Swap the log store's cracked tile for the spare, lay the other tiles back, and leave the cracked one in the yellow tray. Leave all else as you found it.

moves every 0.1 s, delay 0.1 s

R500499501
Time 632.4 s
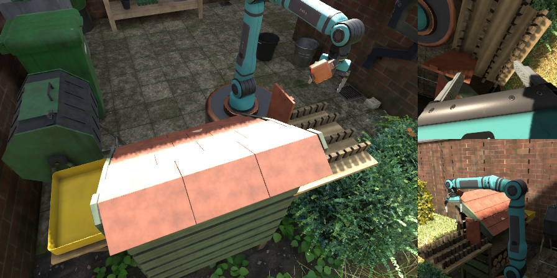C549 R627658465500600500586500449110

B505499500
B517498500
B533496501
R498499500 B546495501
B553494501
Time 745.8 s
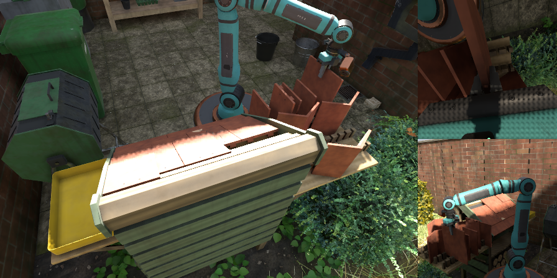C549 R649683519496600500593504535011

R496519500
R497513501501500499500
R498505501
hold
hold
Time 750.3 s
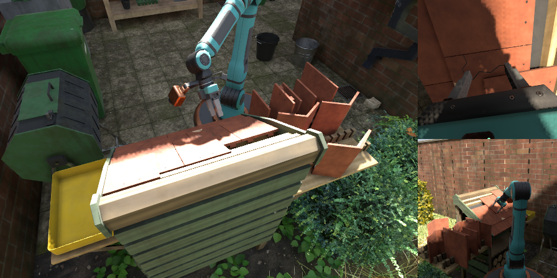C549 R508679438533578446534437430072

R437514466491519494500
R446514472492516496500
R459513478494513497500
R475511485496508499500
R486510490498505499500
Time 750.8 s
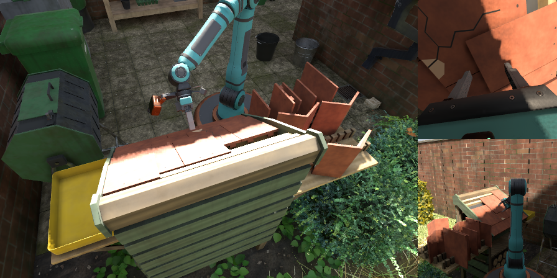C549 R484685425523568430510427432072

R494507494
hold
hold
hold
R503502495
R504504489
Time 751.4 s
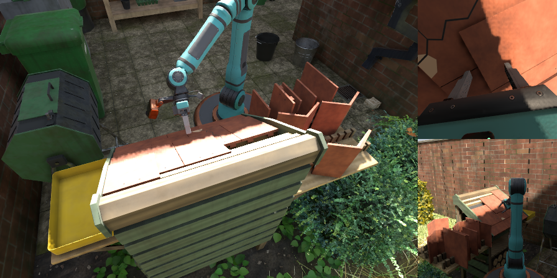C549 R481688422521567429508426433072

R506500484
R506494483
R506493487
R505496490
R504497491
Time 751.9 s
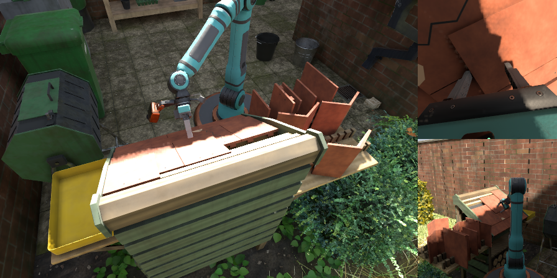C549 R483688416521567429508427433073

R504497491
R504496492
R504495493499500499500
R503494494500495495500
R503492495501490490500
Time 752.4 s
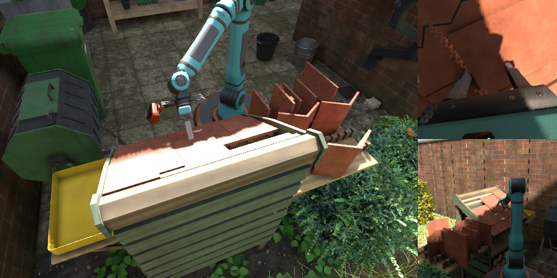C549 R484687414521569431509428431075

R503490496502487486500
R503489498502486485506
R504488498501486484500
R504489498500486484500
R504489498498486485500
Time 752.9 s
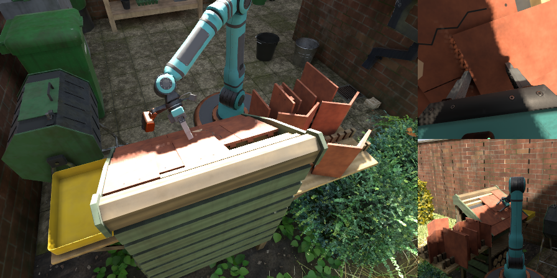C549 R484685414547567443511431428076

R505489499495485487500
R506489500491485492500
R507490501487485496500
R506489502483489497500
R504489503479495495500
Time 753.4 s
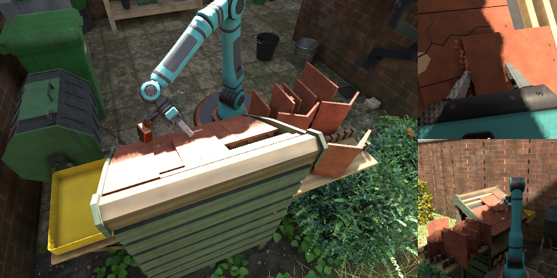C549 R484683416569557455520426436076

R502489504477501493500
R501489504476504493500
R502489503477506494500
R502489502478508494505
R502489501478510495500
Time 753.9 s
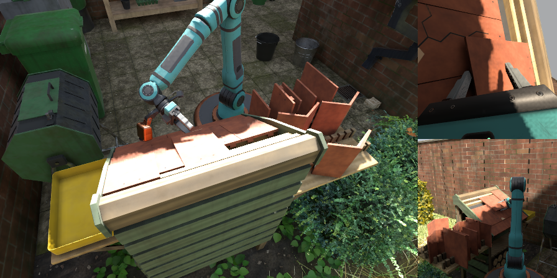C549 R484680419572536441515408463075

R502489499479511495490
R502490498480513495490
R503490497481514495487
R503490497482514495500
R504489495483514494487
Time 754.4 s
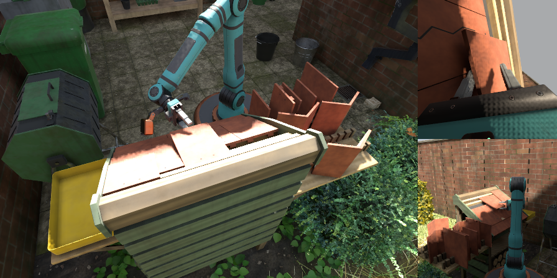C549 R484677419561509421503400491053

R504489493484515493500
R505488491485515493487
R505488490486513493500
R505490491488510494493
R503497493492506496500
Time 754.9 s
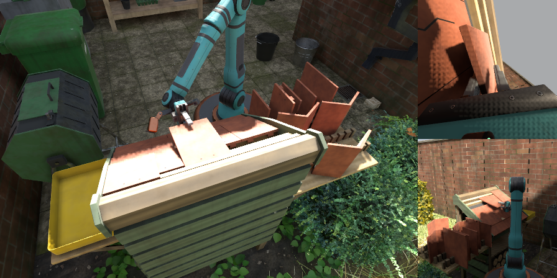C549 R485672416540483410494402516029

R503502495
R502503497
hold
hold
R501498501500500500477
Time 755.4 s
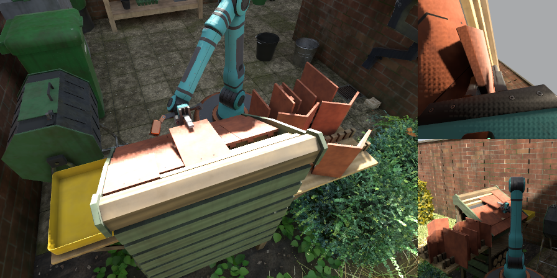C549 R486673413535475409491403523022

R501497501
hold
hold
hold
R500496502
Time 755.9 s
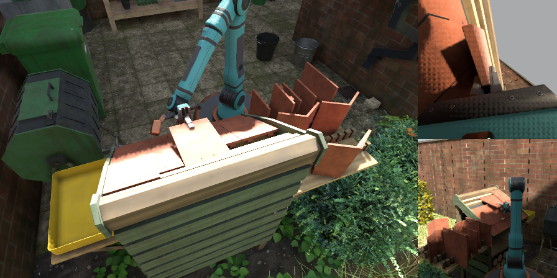C549 R486673413535478409492403521011

R499495503
R498489508
R496483512
R495477516
R496475515496500498500
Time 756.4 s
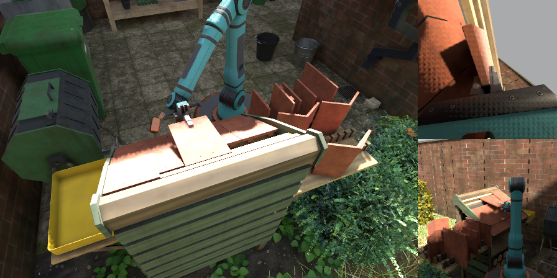C549 R485671416535478409492402520011

R497480510
hold
hold
hold
R501496501496500499500
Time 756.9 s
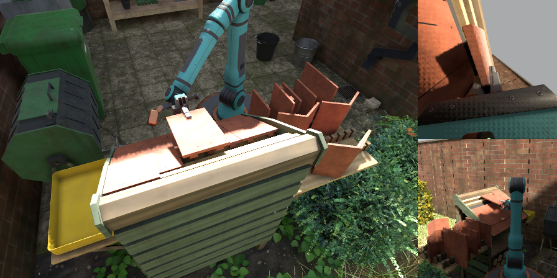C549 R483665420535477409492403521011

hold
R501496501496500499500
R501496501496500499500
hold
hold
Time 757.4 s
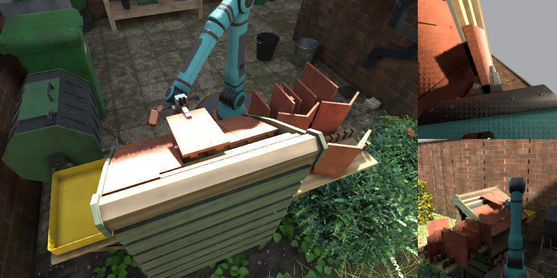C549 R484665420534476409492403522011

R510488506495498498500
R523478512494496496500
R545469521491493494500
R562465527490490493500
R571463532488488492500
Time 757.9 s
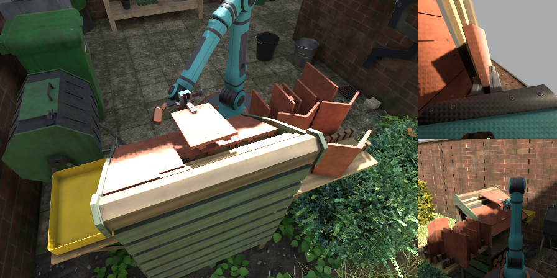C549 R491659424537471412487404526011

R571463536489487492500
R568461539490489493500
R564458542492490495500
R558452544494492497500
R552446544495493498500
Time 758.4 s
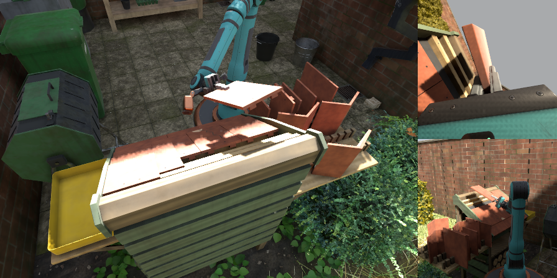C549 R524642441549455425471411535011

R549441543497494500500
R547439541499495502500
R547438539500495505500
R549439538501494506500
R552442538501492508500
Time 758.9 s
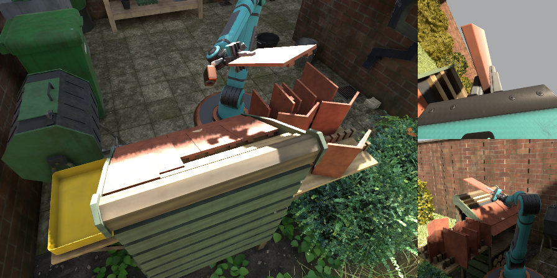C549 R548616460558458430472409531011

R555445539502490509500
R559450540503488511500
R561456540504486512500
R559467538504484513500
R554476535505483512500
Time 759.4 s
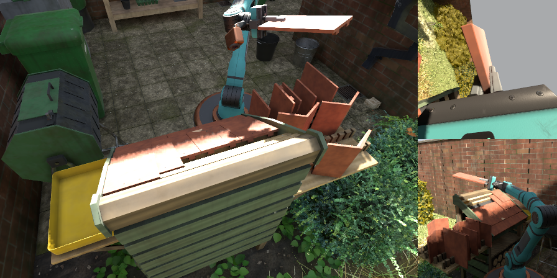C549 R575593479576479438487402518011

R550484532505483512500
R547490531505482513500
R545496530506482514500
R543502528507482515500
R540506528507483515500
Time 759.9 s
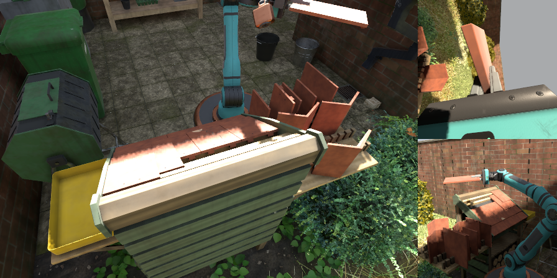C549 R599588495592509463512401505011

R537509528506482516500
R535512527506483517500
R533514526506484519500
R531516526505485520500
R528517524504486520500
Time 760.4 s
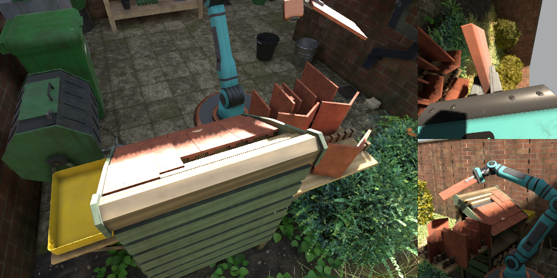C549 R616595509589545493545411501011

R527518523503488520500
R526518521502489520500
R525517520500490520500
R525516519499491521500
R525516519497492521500
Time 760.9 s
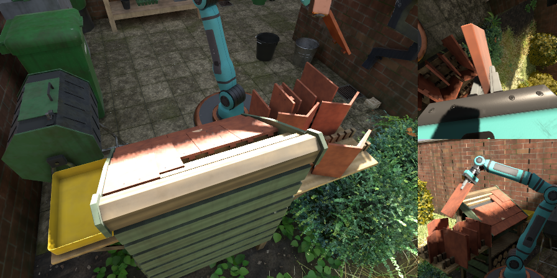C549 R628605520563577511576436510011

R526515520496493521500
R527515519494494520500
R528513520493495520500
R530513521491496519500
R531512523490496519500
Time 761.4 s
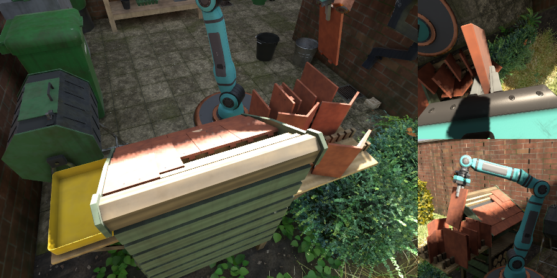C549 R639613529528596506593471523011

R533512525488496518500
R536513528486497518500
R539513531484497517500
R544518534483497517500
R550525537482497516500
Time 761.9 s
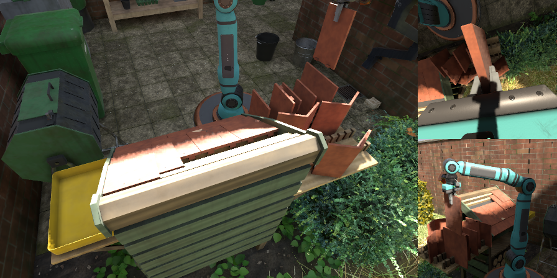C549 R654621541496599484595509530011

R553537529484498515500
R551549515490498513500
R542558493499499511500
R532562473505500508500
R521561459509502505500
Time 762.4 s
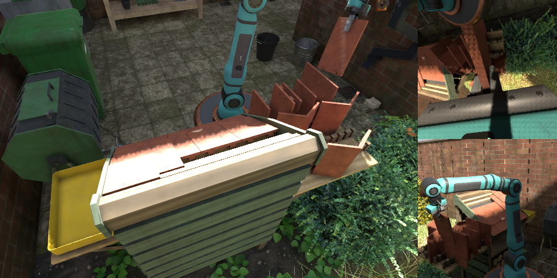C549 R678641551475590464588536530011

R513560451511503503500
R506552454511503502500
R501541462509503501500
R498528474506503500500
R497518485503502500500
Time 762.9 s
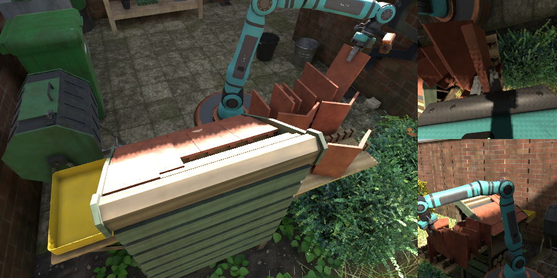C549 R685670531470594483588534533011

R498509493
R499503497
hold
R500496500501500501500
hold
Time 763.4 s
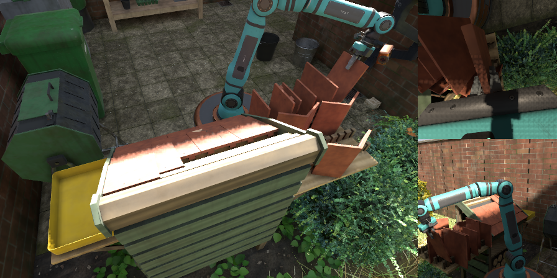C549 R685676527471595486589532533011

R499496501
R498497501500500502500
R496502501501500503500
R495508500502500503500
R496512500
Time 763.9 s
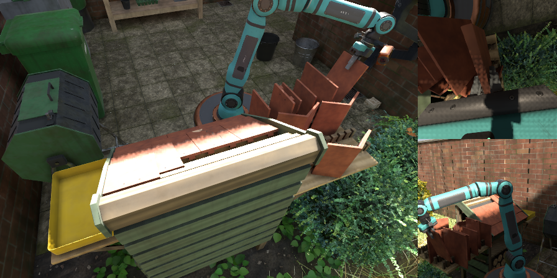C549 R684676527469594488588533533011

R499511501
R505506503500500501500
R508501504501500499500
R499497500503500492500
R482495494504500486500
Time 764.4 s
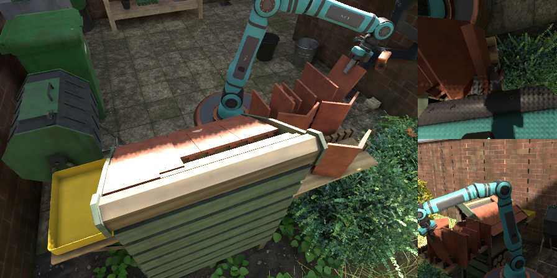C549 R685682528468594490588533534011

R471495490506500479500
R467498488507500478500
R472502490506500481500
R480506492504500486500
R488515496502500492500
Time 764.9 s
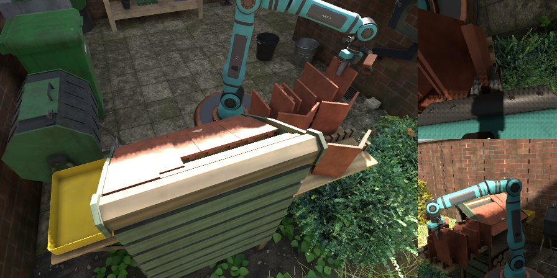C549 R673682523492600498593508535011

R494522498
R497521500
R498515501
R498506501
hold
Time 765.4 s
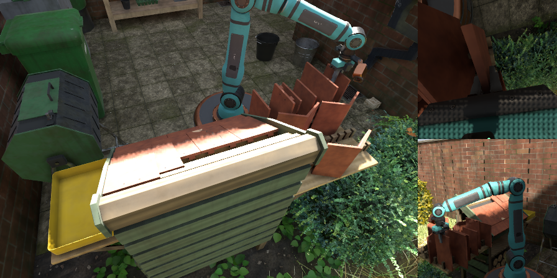C549 R670692521498600500593502535011

hold
hold
R500501501501500500515
hold
hold
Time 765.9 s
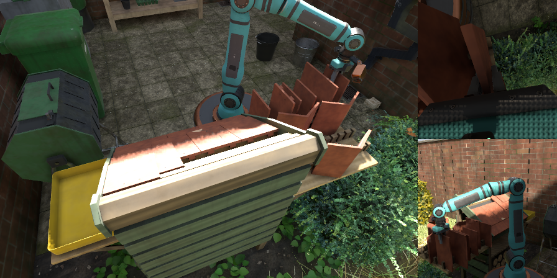C549 R670692521499600500593501535026

hold
R499498501
R499495501
R499489501
R499475501
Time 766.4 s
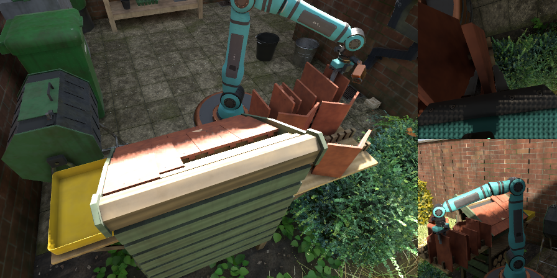C549 R670692521499600501593501535026

R500461501500500500504
R500452501
R496452499500501499540
R479458493499505497540
R459466485497510495521
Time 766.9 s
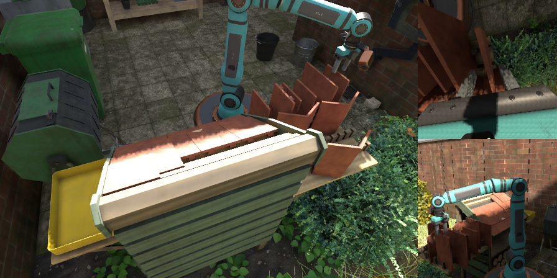C549 R669673521500600501594500535061

R443477480497514493500
R437488477497516492500
R435495475497516491500
R435497475496517491500
R435497474496517492500
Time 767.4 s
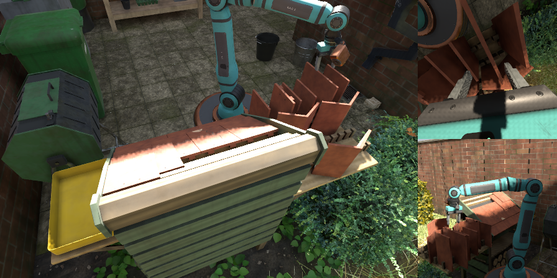C549 R642665510513599495599488512072

R436497474496517492500
R438497473497516492500
R440498474497516492500
R444499475496515493500
R447500477496515493500
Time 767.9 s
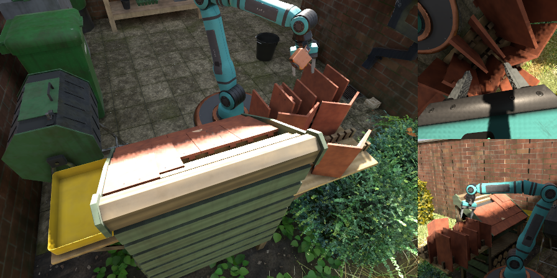C549 R612664497525596486595474486072

R449501478496514494500
R451503479497513494500
R453505479497513495500
R454507480496513495500
R454510481496513495500
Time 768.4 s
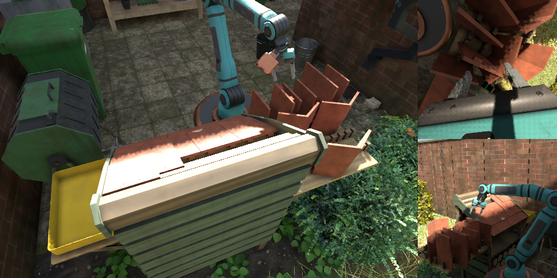C549 R588665487531592476586462467072

R454512482496513495500
R455515481497513495500
R454517481497514495500
R454519481497514495500
R453520482496514496500
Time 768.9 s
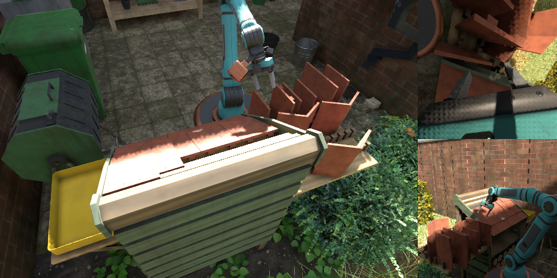C549 R566672478534587464573452452072

R452521482496514496500
R451522482496514495500
R449523481496515494500
R447523481496516494500
R443523480496517494500
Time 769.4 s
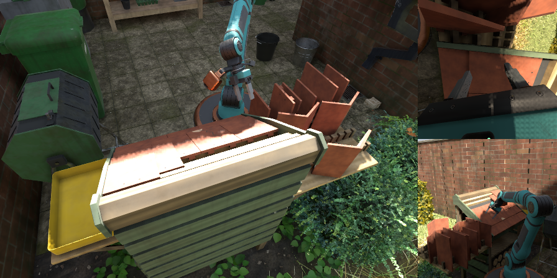C549 R543682469533581451555442440072

R440523478495517493500
R437523476495518493500
R436523475495518492500
R435523474496518492500
R436523475496517492500
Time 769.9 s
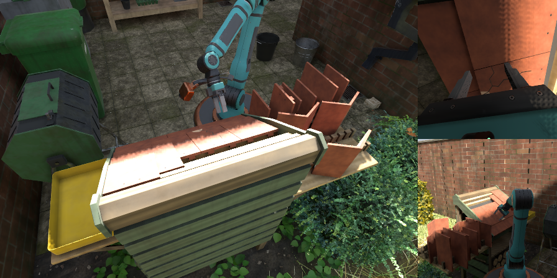C549 R515692458528573437528431433072

R446521478496514493500
R459519483497511495500
R475515488498507497500
R487511492499504499500
R495506495
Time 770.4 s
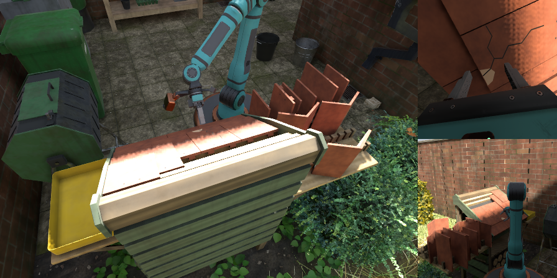C549 R494701449522567429509426433072

hold
R500500500
hold
hold
R502502495
R504503488
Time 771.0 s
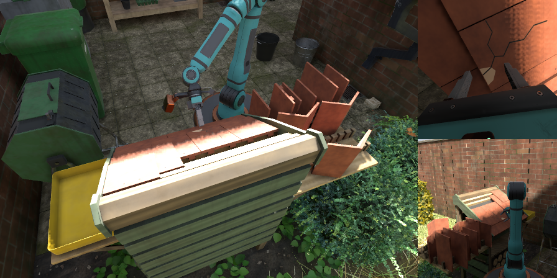C549 R494703448521567429508426433072

R508496479
R511486472
R513479467
R513478465
R511485473
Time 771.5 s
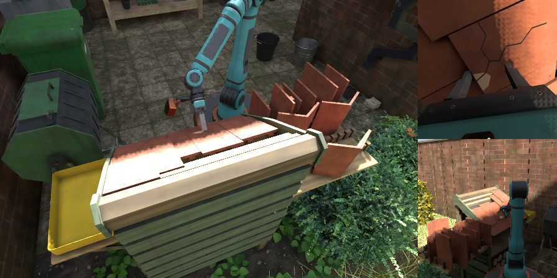C549 R498699437521568430509427432073

R507492483
R505495490
R504494492
R504494492
R503494493499500498500
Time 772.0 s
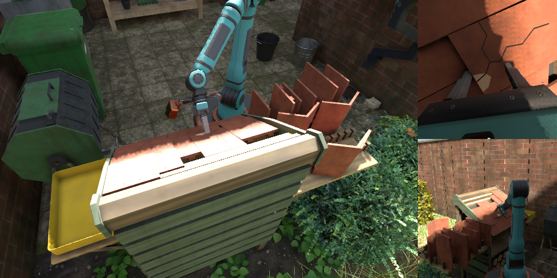C549 R500696430521568430509427432074

R502493494500495494500
R502491495501490490500
R502490496502487486500
R503489498502486485506
R503489498501486484500
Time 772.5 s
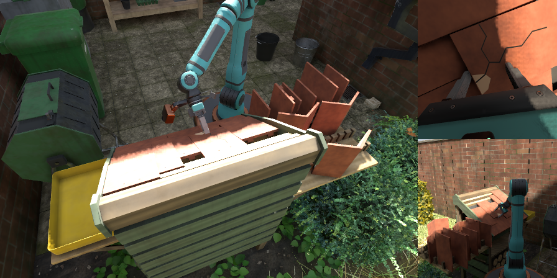C549 R500695430538569438511430429076

R503489498500487484500
R504490498498486485500
R505490499496485487500
R506490500492484492500
R506490501487485496500
